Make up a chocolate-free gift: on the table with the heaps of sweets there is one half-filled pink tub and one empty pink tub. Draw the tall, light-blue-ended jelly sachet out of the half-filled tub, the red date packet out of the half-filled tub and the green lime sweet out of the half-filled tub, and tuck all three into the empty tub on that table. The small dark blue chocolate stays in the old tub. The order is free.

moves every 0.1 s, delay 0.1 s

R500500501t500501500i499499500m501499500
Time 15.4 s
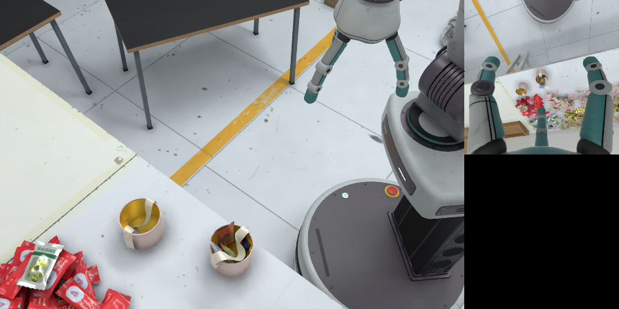C553 R540605360500600500509500400119t500431623i559534623m441534623e584575385

Rt500505500i494497501m506497501
Ri480489505m520489505
Rt500506499i479488504m521488504
Rt500506500i479488503m521488503
Rt500505500i479488499m521488499
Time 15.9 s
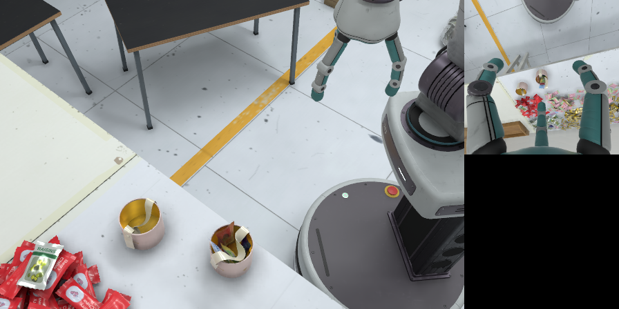C553 R540605360500600500509500400091t500438623i541524627m459524627e584575385

Ri481489498m519489498
Ri485492497m515492497
Ri490494496m510494496
Ri495497497m505497497
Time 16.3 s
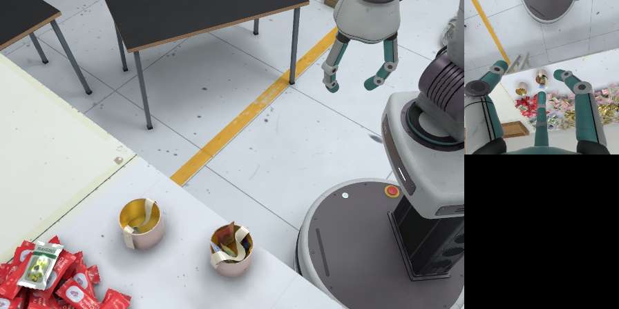C553 R540605360500600500509500400056t500442623i520512626m480512626e584575385

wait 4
R500499502
hold
hold
R499501501t500499500
R496505499499503501500t500497500
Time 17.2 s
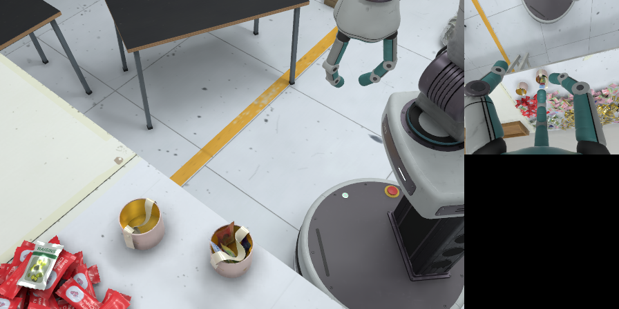C553 R540605361500600500509500400051t500442623i517510623m483510623e584575385

R491511496499506502500
R484520492497511504500
R476529488496515505500
R470536484495520507500
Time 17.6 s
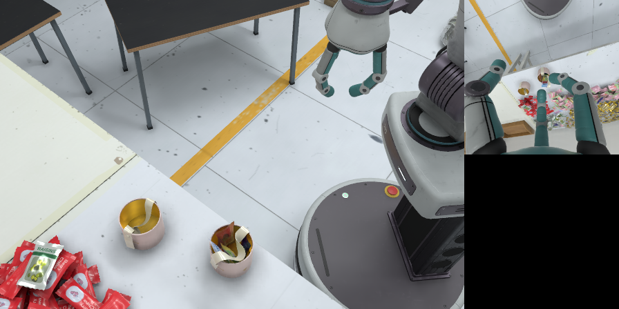C553 R535611358496600498497498400053t500439623i517510623m483510623e583575384

R465541481493523507500
R463543480492524508500
R463544480491524508500
R463544480490524507500
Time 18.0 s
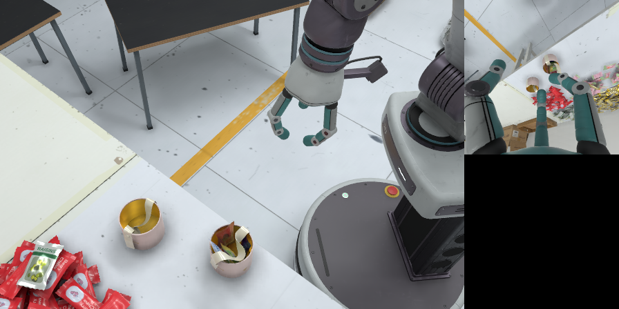C553 R520628350486599492467488406053t500439623i517510623m483510623e578578381

R464544480490523507500
R465544481489522506500
R468543483489520506500
R472540485490517505500
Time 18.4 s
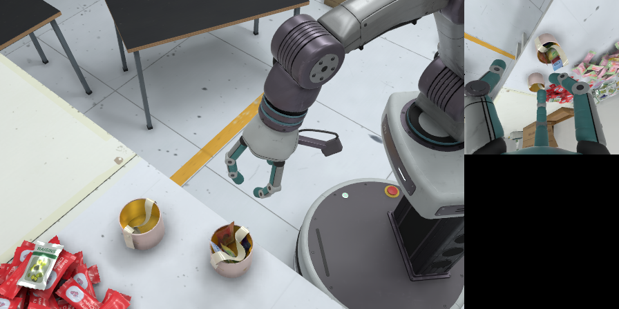C553 R505647341474595486441473424053t500439623i517510623m483510623e569583376

R477536488492514504500
R484528492494510502500
R491518496496506502500
R496509499
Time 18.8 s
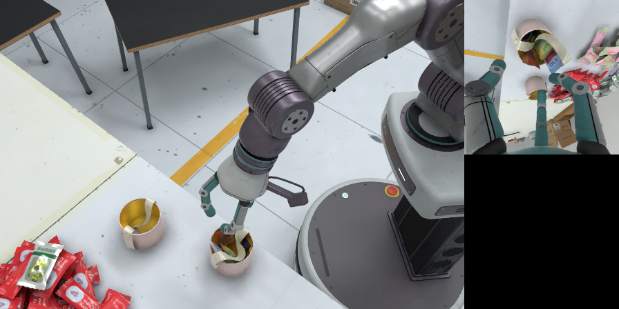C553 R496661336467593482430463439053t500439623i517510623m483510623e563589373

R499503500499501501500
hold
hold
R504503505500502497500
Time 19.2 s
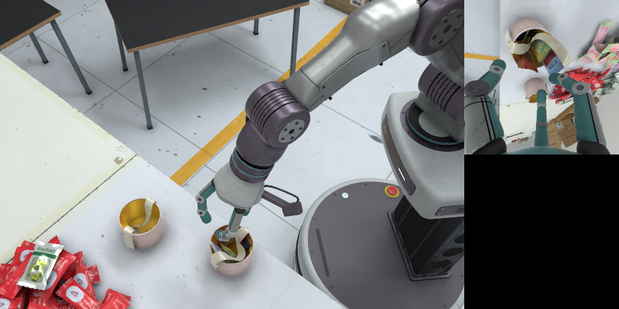C553 R496662336466592481429462441053t500439623i517510623m483510623e562589373

R508508508501504495500
R509513508501504494500
R508516506501503495500
R505516504501502497500
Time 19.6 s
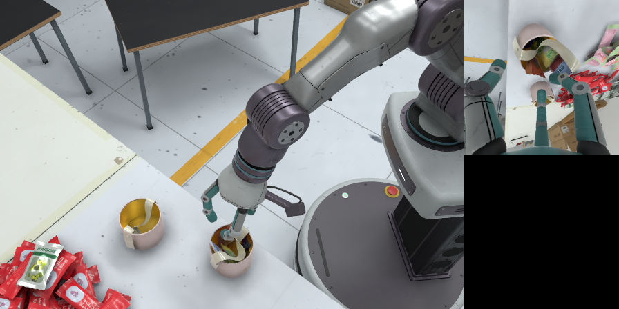C553 R499666338471594484424467444053t500439623i517510623m483510623e562590372

R502513503500501499500
R500507502
hold
hold
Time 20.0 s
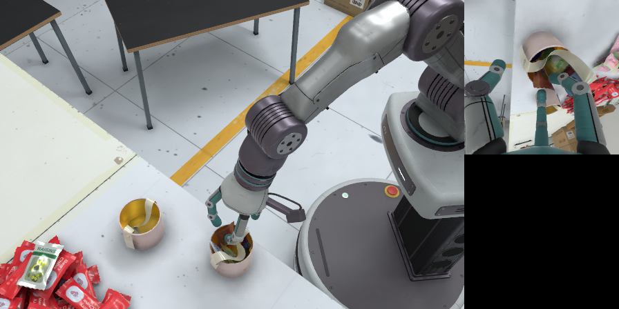C553 R499671339472595485423469445053t500439623i517510623m483510623e561591372

hold
hold
Ri497499501m503499501
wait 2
Ri497498500m503498500
hold
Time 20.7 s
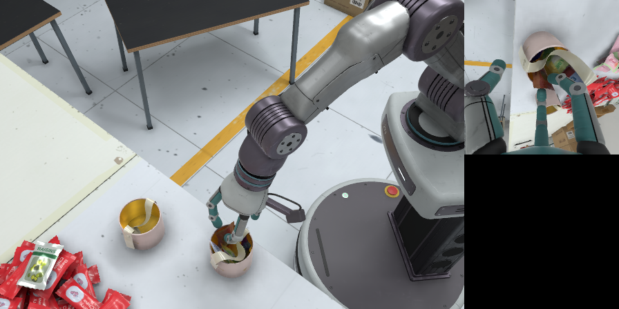C553 R499671339472595485423469445049t500439623i514508624m486508624e561591372

Ri497498500m503498500
hold
Ri497498500m503498500
hold
Ri497498500m503498500
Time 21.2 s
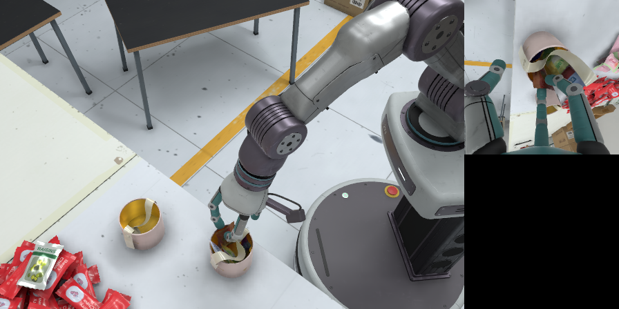C553 R499671339472595485423469445044t500439623i511506624m489506624e561591372

Ri497498499m503498499
Ri496498499m504498499
hold
hold
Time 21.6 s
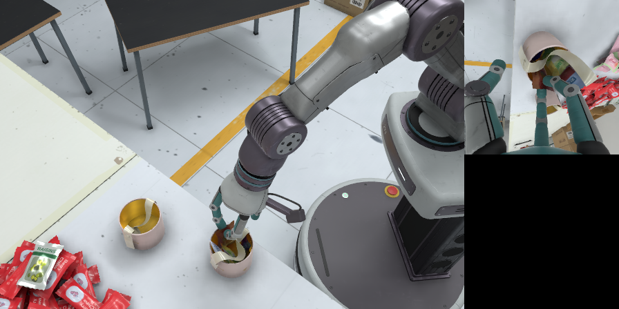C553 R499671339472595485423469445039t500439623i508504624m492504624e561591372

hold
hold
hold
R499494502500499500500
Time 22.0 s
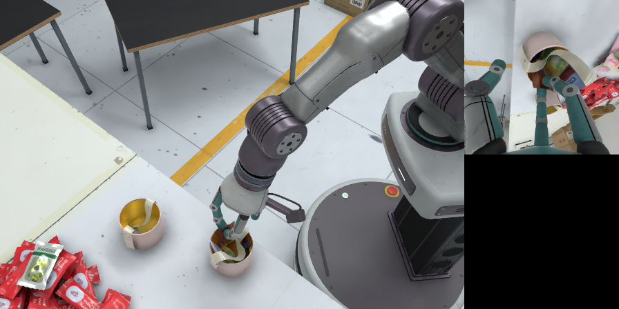C553 R499671339472595485423469445038t500439623i507504624m493504624e561591372

R498489503501497500500
R497483504502495501500
R496479505502494501500
R496475505502494501500
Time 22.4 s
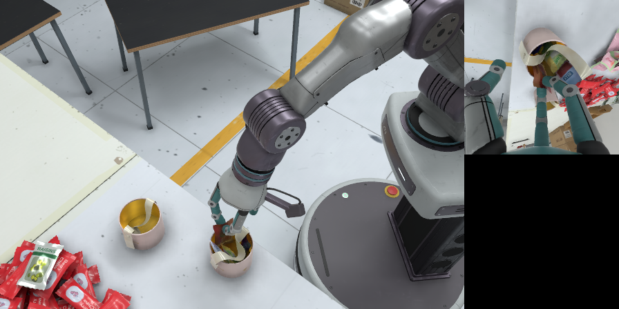C553 R498666339472595485426469440038t500439623i507504624m493504624e562589373

R496472505501496501500
R496468505501498501500
R495465504500499501500
R482473505499500503500
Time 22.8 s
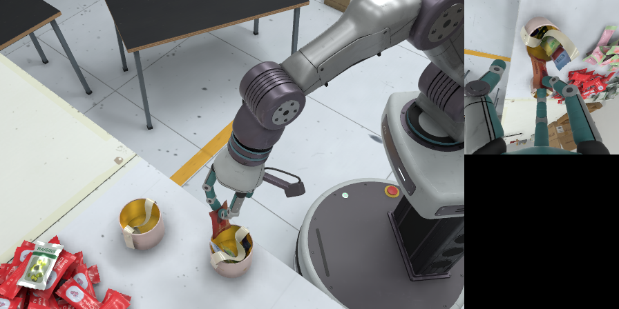C553 R497654341472595486429470436038t500439623i507504624m493504624e563587375

R466485507498502505500
R455496509498502507500
R453500509498502507500
R456503509498502507500
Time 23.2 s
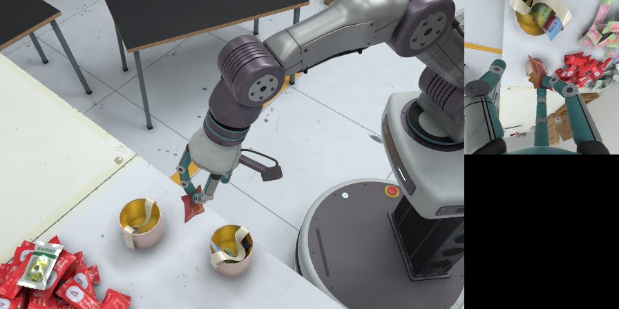C553 R482648343465592485431464438038t500439623i507504624m493504624e554596374

R461505509498502506500
R472508506499501504500
R484510504
R494506503
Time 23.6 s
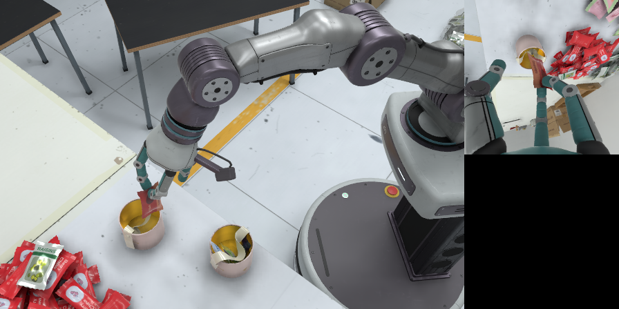C553 R468651345459590485431459440038t500439623i507504624m493504624e545607373

R498501502
hold
hold
R498503500502494502500
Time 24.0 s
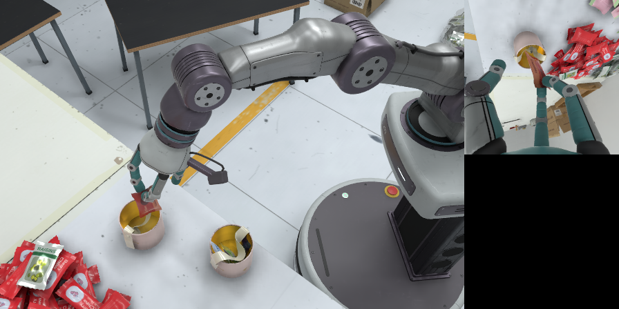C553 R467652345459590485432459440038t500439623i507504624m493504624e545607373

R496507499504489504500
R496516499504489504500
R497523500503493502500
R498528501502497500500
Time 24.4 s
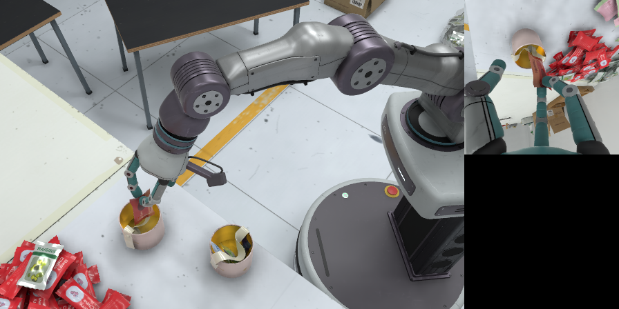C553 R466657345457589484441459430038t500439623i507504624m493504624e544608373

R499529501501499499500
R501526501
R501521501500500499500
R503514499
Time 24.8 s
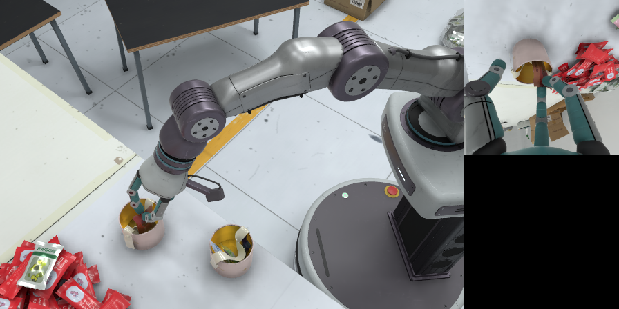C553 R465669344458590485442461428038t500439623i507504624m493504624e543611373

R504507497
R504502498
hold
hold
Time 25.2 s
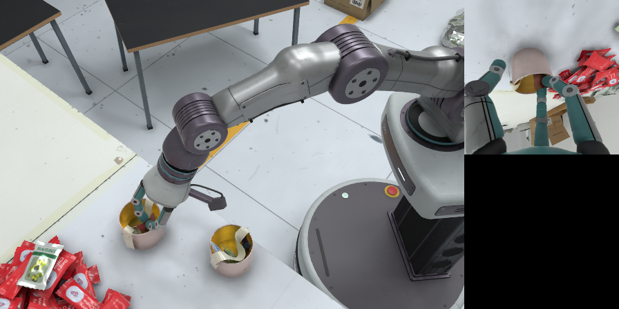C553 R466672343459590484442461428038t500439623i507504624m493504624e543611372

hold
hold
hold
R501499501
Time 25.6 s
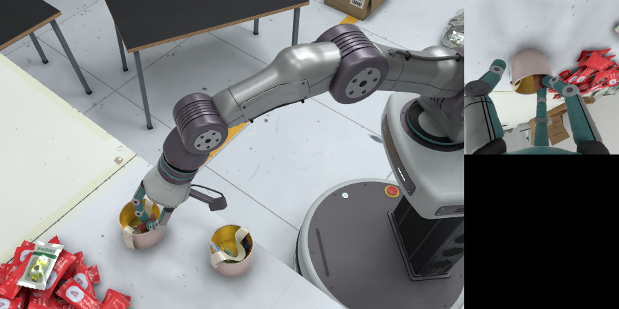C553 R466672343459590484442461428038t500439623i507504624m493504624e543611372

hold
hold
hold
Ri503502500m497502500
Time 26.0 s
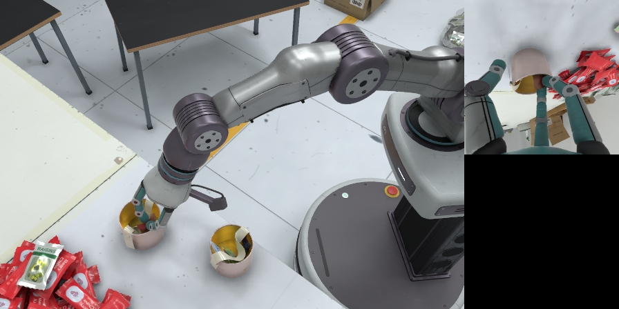C553 R466672343459590484442461428038t500439623i507504624m493504624e543611372

hold
hold
Ri503502500m497502500
hold
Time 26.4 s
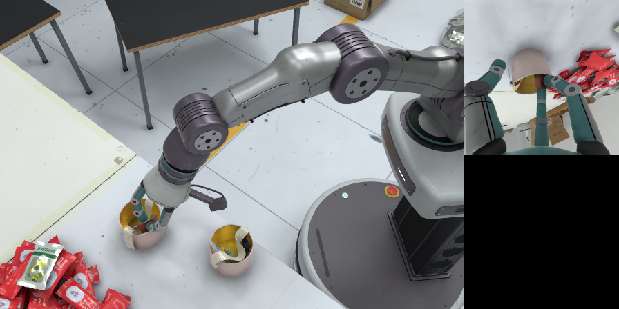C553 R466672343459590484442461428042t500439623i510506624m490506624e543611372

Ri503502500m497502500
hold
Ri503502500m497502500
hold
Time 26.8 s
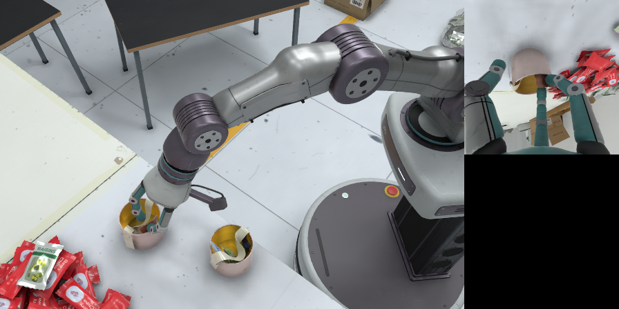C553 R466672343459590484442461428047t500439623i513507624m487507624e543611372

Ri503502500m497502500
hold
Rm498501500
R501498501
R501493501
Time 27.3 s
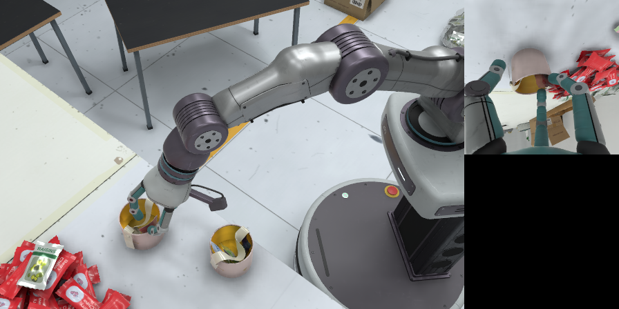C553 R466672343459590484442461428052t500439623i516509624m484509624e543611372

R502485501
R504475499501497500500
R509470496503493499500
R522478488507483497500
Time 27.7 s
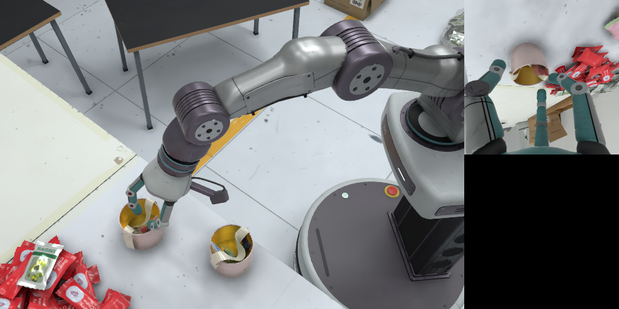C553 R468663342460590484445463425052t500439623i516509624m484509624e545609372

R533489480511474495500
R540496476513469494500
R541498475513467493500
R542499475512466493500
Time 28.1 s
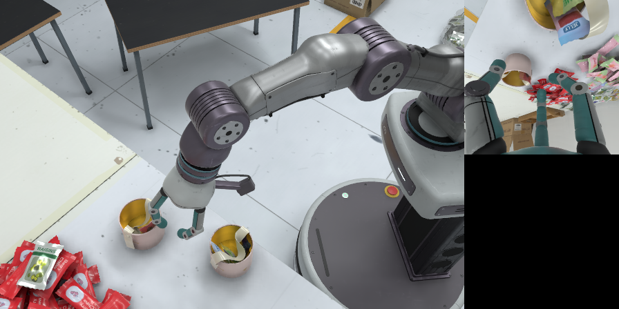C553 R483660333474596486479481404052t500439623i516509624m484509624e549605367

R541499475511467493500
R538499476510469493500
R534499479508472494500
R526500484506479495500
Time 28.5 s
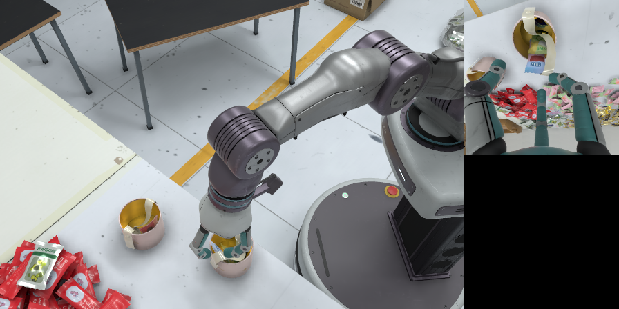C553 R498660323488599492522495403052t500439623i516509624m484509624e553606360

R518500490504486497500
R509500496502493498500
hold
R501500501
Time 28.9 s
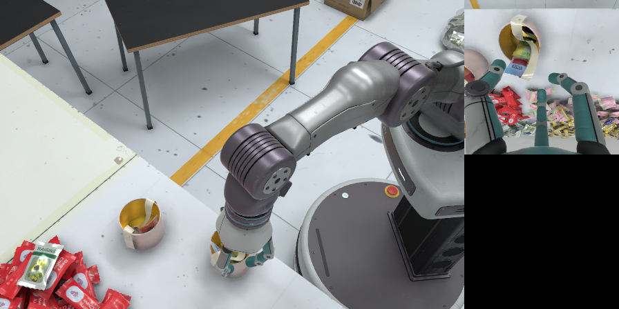C553 R503660320492600494534497406052t500439623i516509624m484509624e554607358

hold
R501500501500499500500
R501504502500495500500
R501509504501491500500
R500512506502487500500
